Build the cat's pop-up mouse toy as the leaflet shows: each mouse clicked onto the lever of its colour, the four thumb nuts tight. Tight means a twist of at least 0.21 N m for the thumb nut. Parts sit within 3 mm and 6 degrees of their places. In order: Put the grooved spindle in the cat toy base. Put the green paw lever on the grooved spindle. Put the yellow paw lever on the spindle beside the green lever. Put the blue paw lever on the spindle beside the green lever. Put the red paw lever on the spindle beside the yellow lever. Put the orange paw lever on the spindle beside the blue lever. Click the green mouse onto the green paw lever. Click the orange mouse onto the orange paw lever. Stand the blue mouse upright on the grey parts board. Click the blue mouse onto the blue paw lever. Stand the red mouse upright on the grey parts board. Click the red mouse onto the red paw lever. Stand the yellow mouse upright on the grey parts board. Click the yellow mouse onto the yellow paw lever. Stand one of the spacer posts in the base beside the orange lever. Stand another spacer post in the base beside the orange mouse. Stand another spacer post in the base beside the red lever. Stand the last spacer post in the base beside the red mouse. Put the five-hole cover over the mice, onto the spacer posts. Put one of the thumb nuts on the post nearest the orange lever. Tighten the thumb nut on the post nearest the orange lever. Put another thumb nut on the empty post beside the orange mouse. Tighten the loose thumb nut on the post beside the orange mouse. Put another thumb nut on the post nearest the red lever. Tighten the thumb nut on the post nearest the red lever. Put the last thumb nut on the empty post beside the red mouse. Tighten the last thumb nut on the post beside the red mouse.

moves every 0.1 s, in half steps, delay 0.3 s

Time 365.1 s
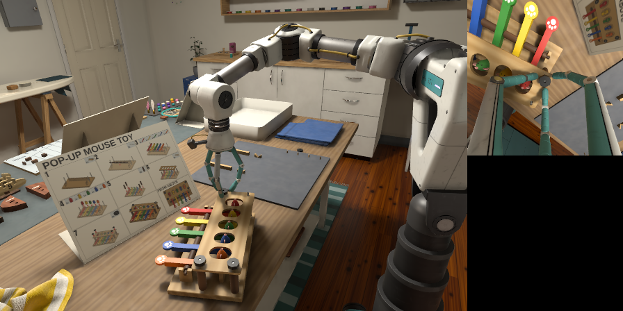C526 R487627448500600501508499600036t500476699i521512699m479512700e545528510

R502498498500344500500
R500498496502344500500
R502500498502344498500
R502500498502344498500e502510504
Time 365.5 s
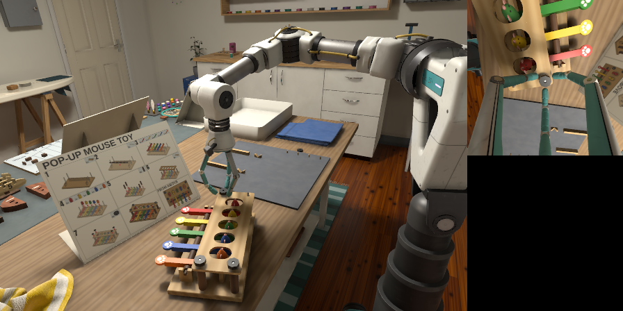C526 R487627448500600500428500569036t500476699i521512699m479512700e545530511

R502500498500370498500t500505500i496498500m505497500
R502498498500416500500
Rt500505500i496498500m505497500
Rt500505500i496498500m504498500
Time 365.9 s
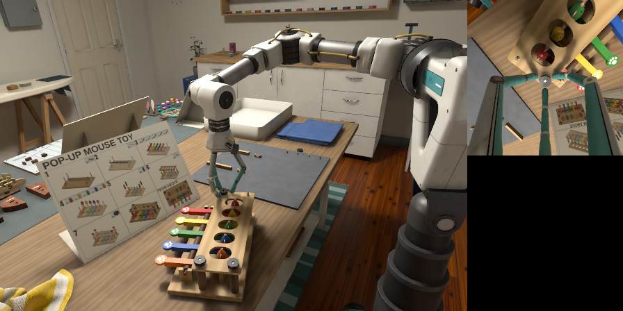C526 R487627448500600501401500487036t500476699i521512699m479512700e545531511

Ri496498500
Rt500501500i499499500m503498499
Rt500506498i493496498m509495497
Rt500510496i488493495m514492494
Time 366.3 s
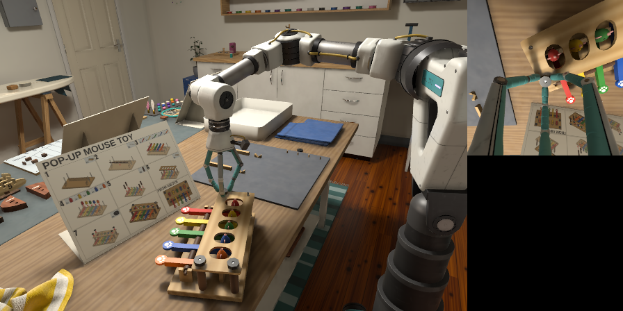C526 R487627448500600500412500452024t500482700i516510699m484509700e546532511

Rt500512496i486492495m516491494
hold
R502498496500508500500t500508498i489493496m512494496
R502498496500550500500
R502498496500598500500i489494496
R502498496500634500500t500509497e498492496
R502498496500648500500
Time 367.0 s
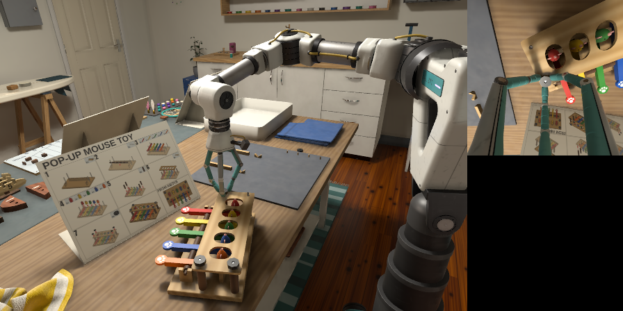C526 R487628448500600501411500455022t500483699i516509699m486508699e545532511

R502498496500654500500t500510497i487493495m514492495
R502498496500656500500t500511496i485492494m515491494
R500498496500656500500t500512496i483491494m517490493e500494500
R500498496500656500500
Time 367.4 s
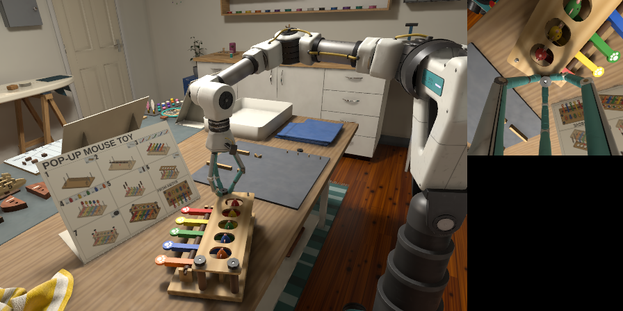C526 R487628448500600501401500515022t500483699i516509699m486508699e545531510

R500498496502656500500
R500498496502656500500
R502498496500656500500e500490498
R502498498500656502500
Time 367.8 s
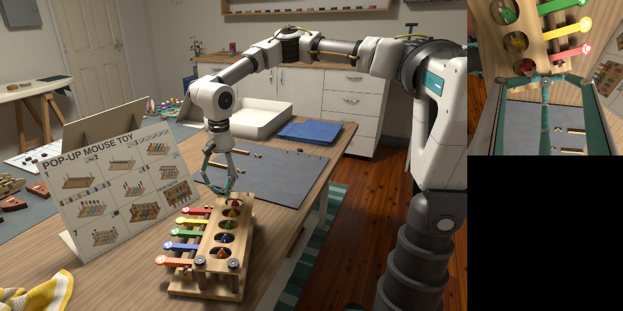C526 R487628448501600500449500586021t500484699i515509699m485508699e545530510

R502498498500656502500
R500498498500658500500
R500498498500658500500e500490498
R500498498500656500500
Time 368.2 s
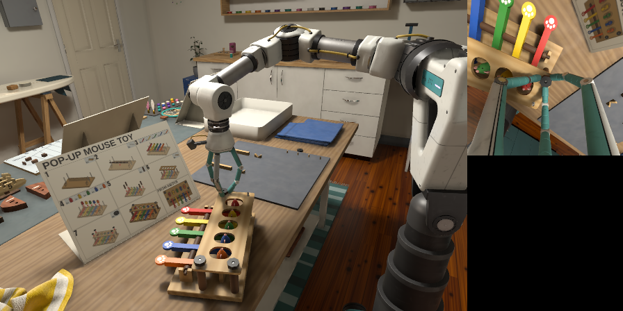C526 R487628448500600500545500589021t500484699i516509699m486508699e545527509

R502498498500656500500
R502498498500656500500e496484492
R502498498500656500500
R502498498500656500500
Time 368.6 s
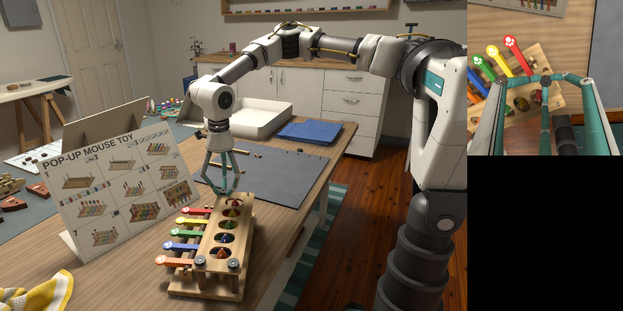C526 R487628448500600499595500532021t500484699i516509699m486508699e545526509

R502498498500656500500
R502498498500656500500
R502498498500656500500
R502498496500656500500e498478490
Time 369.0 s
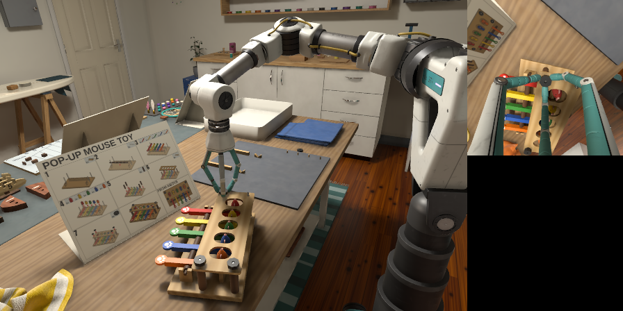C526 R487628448500600500584500446021t500483699i516509699m486508699e545523508

R502498498500656500500i482491493m517492494
R502498496500648500500t500509497i487493495m513494496
R502498496500608500500t500503499i496498499m504498499
Rt500499500i501500500m499500500
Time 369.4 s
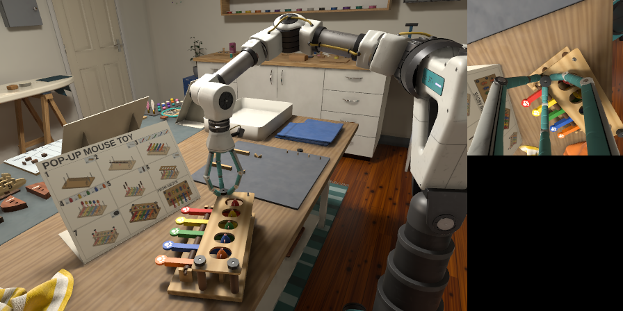C526 R487628448499600500500500400021t500483699i516509699m486508699e544519506

Ri501501500m499501500
R502498498500500500500t500499500i502502500m499501500
R502498498500454500500t500499500i502502500m499501500
R502496498500406500500t500496500i504502500m496503500
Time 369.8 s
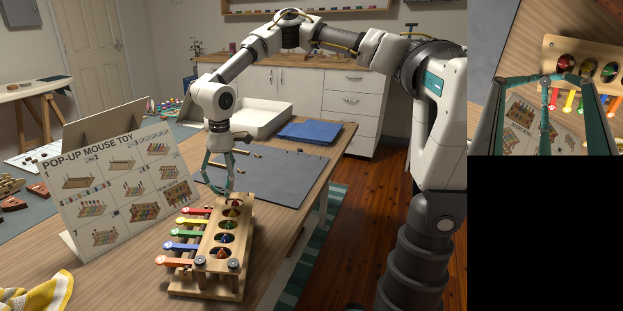C526 R487628448500600500447500415023t500481699i516509699m485508699e544517505

R502496498500368500500t500495500i503502500m496503500e502516508
R502496498500352498500t500497500
R502496498500348500500m498501500
R502498496500346500500
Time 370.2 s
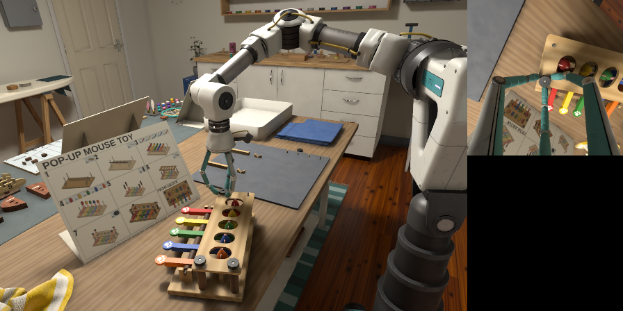C526 R487628448500600500465500406030t500479699i519511699m482510700e544518506

R502498498500346500500
R502496498502346500500
R502498498502346500500e502514506
R502498498500346500500
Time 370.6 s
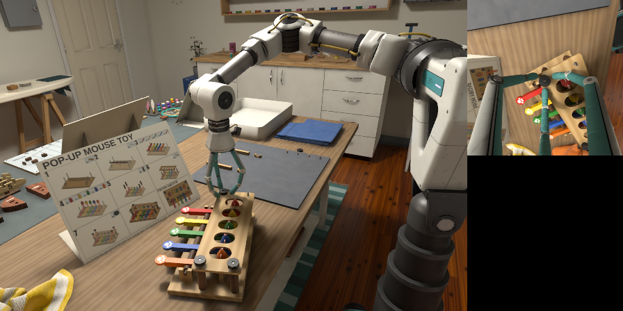C526 R487628448500600500547500412036t500475699i521512699m479512700e544521507

R502498498500346500500
R500498498500346500500
R502498498500346500500
R500496498500346500500e502516506
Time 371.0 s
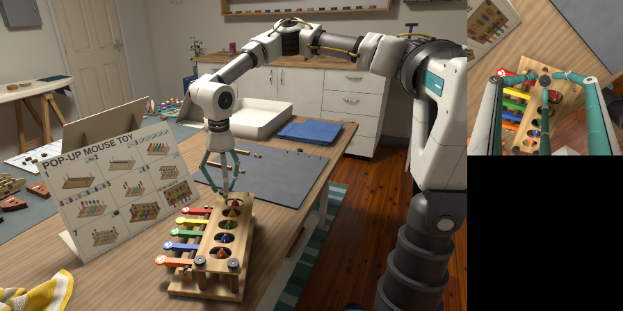C526 R487627448500600500600500491036t500475699i521512699m479512700e544525508

R502498498500346500500
R502498498500346500500e502510504
R502498498500346500500
R502496498500346500500
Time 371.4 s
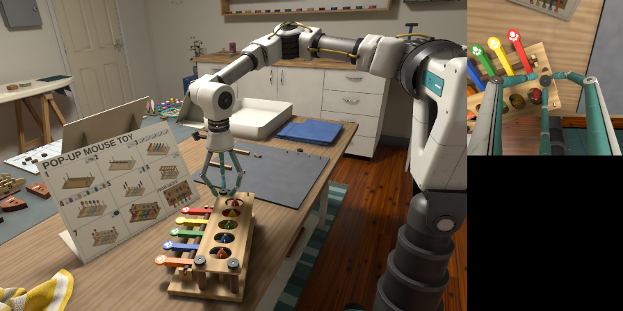C526 R487628448500600500578499563036t500475699i521512699m479512700e545527509

R502498498500346500500
R502498498500346500500e502510504
R502500498500346500500
R500498496500344500500
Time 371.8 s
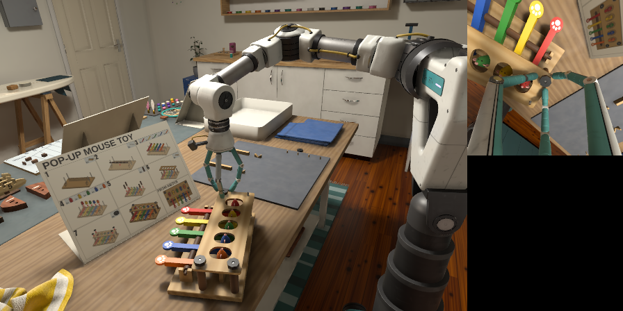C526 R487627448500600500490500600036t500475699i521512699m479512700e545529510

R502500496500344500500
R500500498500354500500t500502500i498499500m503499500
R502500498500394498500t500507500i496498500m505498500
R502498498500440500500t500504500m505497500
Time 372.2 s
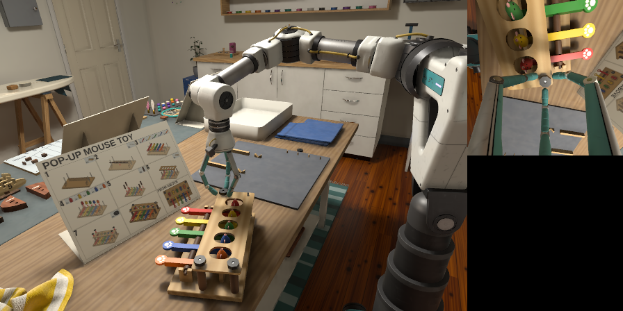C526 R487628448500600500424500565036t500475699i521512699m479512700e545530510

Rt500504500i496498500m504497500
R502498498500494500500t500504501i497498501m504497500
Ri497498501m501500500
Rt500502499i496497498m506497498
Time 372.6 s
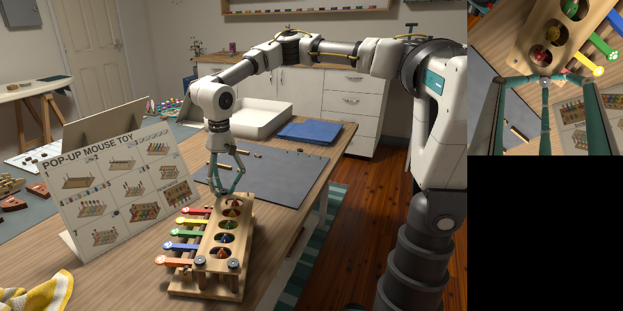C526 R487628448500600500400500504027t500481699i518510699m483510700e545532511

Rt500506496i490494495m512493495
Rt500507496i490494495m513492495
Rt500508497i489495496
hold
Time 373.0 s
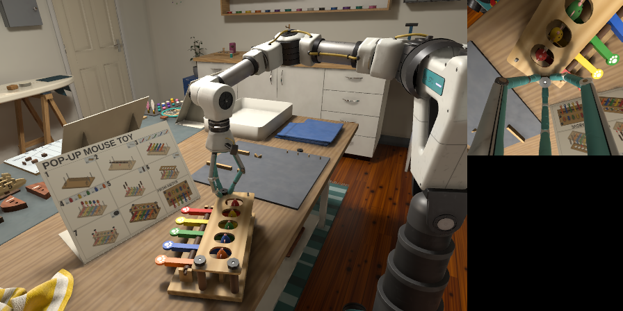C526 R487628448500600500400500501023t500482700i516509699m484509700e545532511

R502496498500524500500t500510497i486494495m516490494e500496500
R500496498500566500500t500511497i485493495m517490494
R500496498500604500500i484493495
R500496498500626500500m516489494e500494500
R500496498500636502500
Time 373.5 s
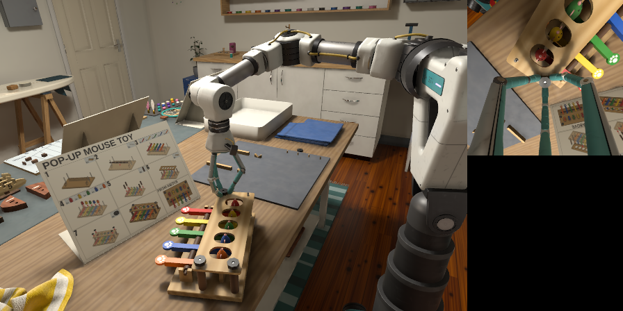C526 R487628448500600500400500504022t500483698i515508699m485509699e545532511

R500498498500638502500
R502496498500640500500i484495494e500488498
R502498498500638500500m517489493
R502498498500638500500
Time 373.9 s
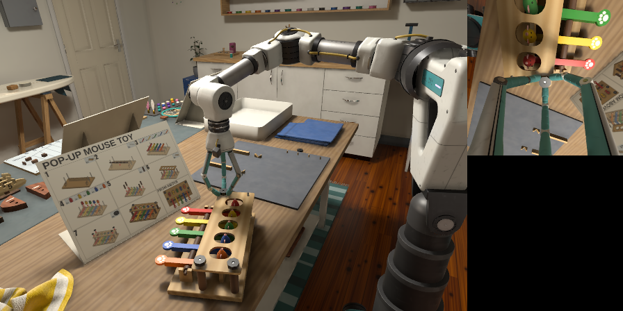C526 R487628448500600500422500563021t500483698i515507699m485509699e545531510

R502498498500638500500
R502496498500640500500
R502496498500640500500e498490496
R502496498502640502500
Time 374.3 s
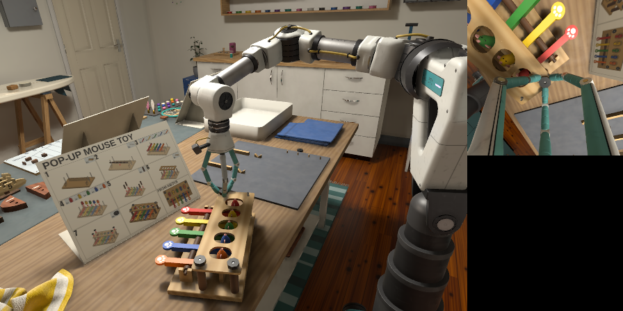C526 R487628448500600500490500600021t500483698i515508699m485509699e545529510

R502496498502640502500
R502498498500628500500
R502498498500608500500
R502496498500590500500
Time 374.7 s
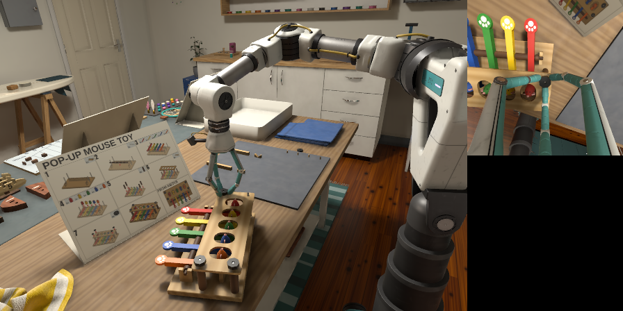C526 R487628448500600501572500570021t500483698i515508699m485509699e545527509

R502496498500578500500i482496494m516487493e502490500
R502496498500574502500t500511497i481496494m516486493
R502496498500574502500t500513496i478495492m518484492
R502496498500574500500t500515495i476493491m521483490
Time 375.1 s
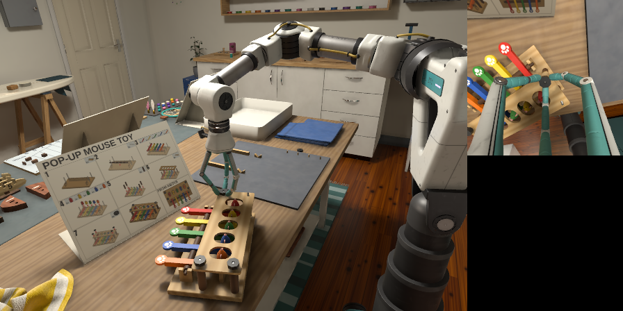C526 R487628448500600501598500521021t500483698i516507699m486510699e545526509

R502498498500574500500t500516494i474493490m522482489
R502498498500574500500
R502496498502574500500m519480490
R502496498500566500500
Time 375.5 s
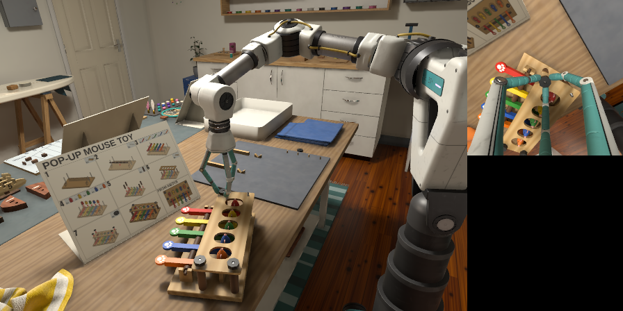C526 R487628448500600500598500479021t500483698i515507699m486510699e545524509

R502496498500550500500
R502496500500536500500m517479491
R502496500500530500500
R502496500502526500500i476491491m516477491
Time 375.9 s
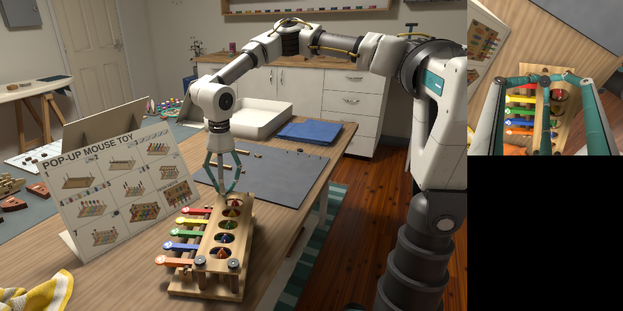C526 R487628448500600501581500442020t500483698i514509698m488511699e544524508

R502496500502526500500
R502496500500526500500e500492498
R502496500500526500500m515476490
R502496500500526500500
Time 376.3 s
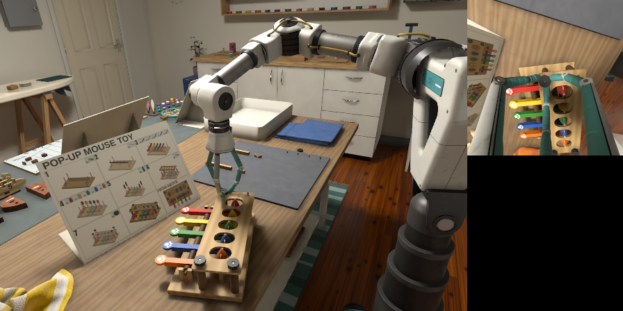C526 R487628448500600501568500426020t500483698i514508698m488511699e544523508

R502496500500526500500i476493490m514474490
R502496500500526500500
R502496500500526500500
R502496500500526500500i476494491m514473490
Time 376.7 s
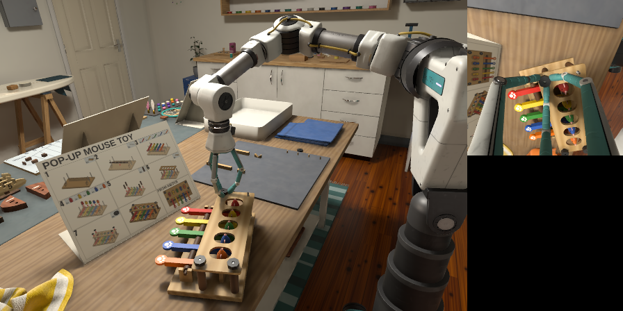C526 R487628448500600500558500419020t500482698i514507698m488511699e544522507

R502498498500498500500
hold
Ri477495492m513473490
hold
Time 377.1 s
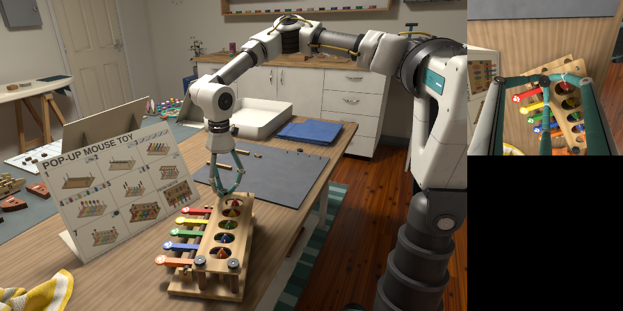C526 R487628448500600500546500411020t500482698i514507698m488511699e544522507

hold
Rt500514496i482495494m514482493
R502498498500500500500t500505499i493498498m504492498
Rt500499500i501500500m499500500
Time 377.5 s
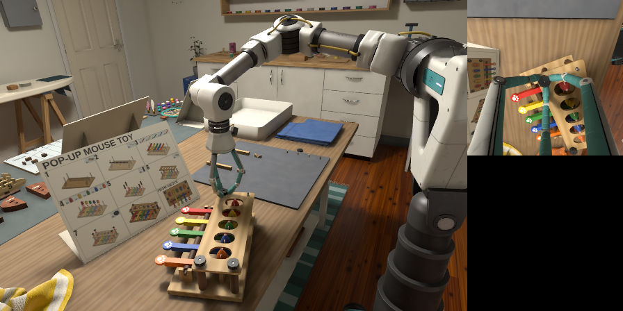C526 R487628448500600500551500414020t500482698i514508698m487510699e544522507

R502494498t500499500i501501500
R502472498t500498500i501501500m498500500
R504446502t500498500i501501500m498500500
R516414518500496500500t500496500i503502500m497501500
R533402540500490500500t500498500i503502500m495502500
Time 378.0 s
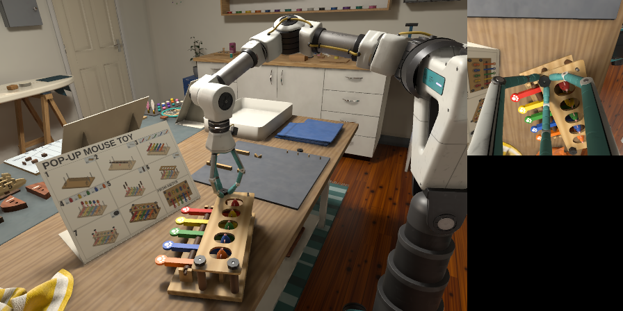C526 R487628448501600500551500414024t500480699i516508699m486512699e544522507

R553420571500482500500t500497500i505503500m494502500
R571456597500476500500i504503501m495501500e591484583
R584492615502472500500t500498501m497500500e605498591
R588512621500470500500
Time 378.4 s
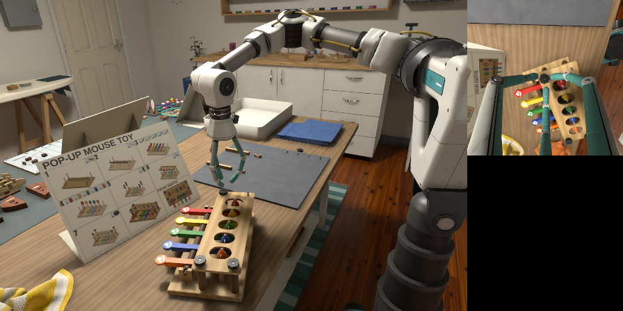C526 R490615452500600500554500416032t500476699i519510699m481513699e552515514

R590522621500468498500
R590524621500468498500i501500500
R588526621502470498500
R588526621502470500500e633536562
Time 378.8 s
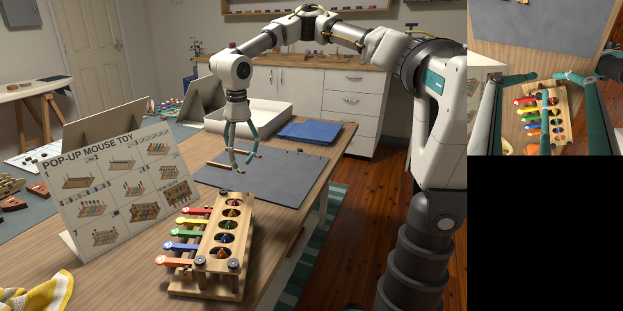C526 R501613468499600500565500424039t500474700i522513700m478513699e565515526

R590526619502470500500e637548554
R590526619502468500500e641558546
R590526621502468498500
R590526623502470498500
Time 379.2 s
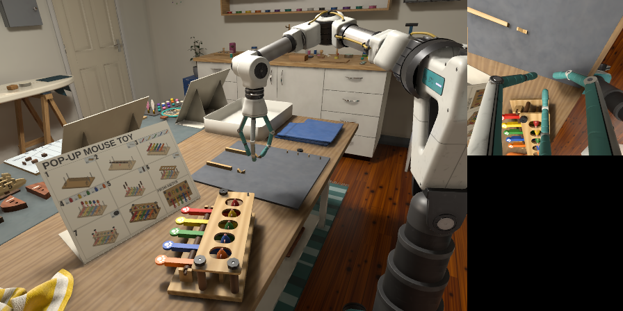C526 R515617489500600500577500436039t500474700i523513700m477513699e586521538

R588526623502470500500
R590526621502470500500
R590526621502468500500
R590526621502468498500
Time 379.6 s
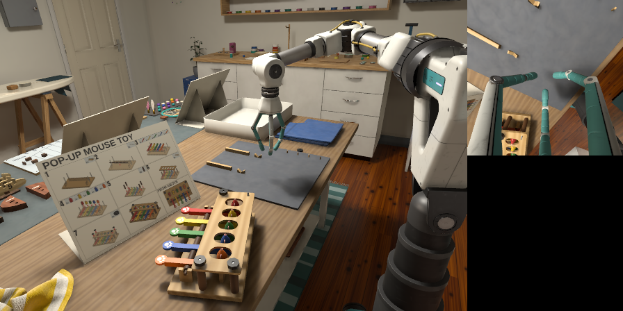C526 R530622510500600500587500451040t500474700i523513700m477513699e610530545

R590526621500468498500
R588524623502470500500
R590524623502470500500e590542475
R590526621502470500500
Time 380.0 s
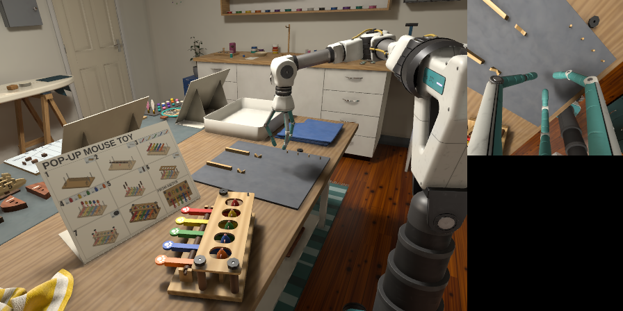C526 R545627530500600500595500468040t500474700i523513700m477513699e631538545

R586534617502470500500
R581544609502472500500
R563552583502478500500
R543554553502486500500
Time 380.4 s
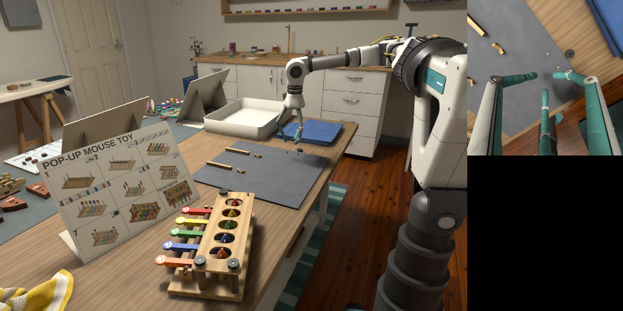C526 R559631551500600500599500484040t500474700i523513700m477513699e647545541

R520540526502492500500
hold
hold
hold
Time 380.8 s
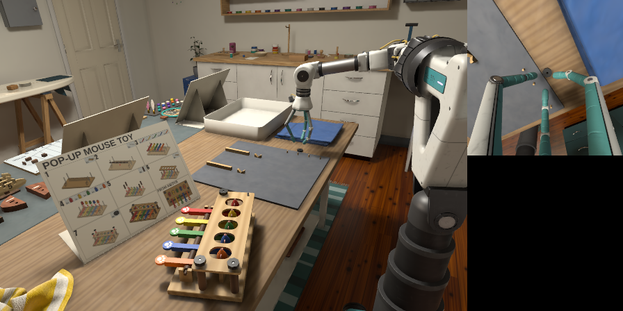C526 R570640566500600500600500498040t500474700i523513700m477513699e654547539

hold
hold
hold
hold
R500498496
